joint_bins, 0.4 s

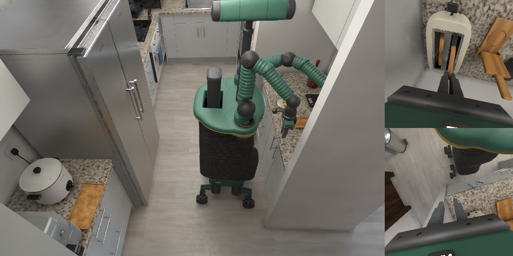R joints 50 -14 24 139 9 52 -31, 292 -289 1223, 4 0 -100, 0 100 0, 28. L joints -17 55 38 58 -58 60 64, 654 -116 1212, 48 3 -88, -7 100 0, 7. Torso joints 832. Base. Camera -87 -1283 2352, -11 66 -74, 99 12 -5

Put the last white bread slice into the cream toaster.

128 128 128 128 128 128 128 65 117 115 102 177 93 90 187 19 128 128 128 128
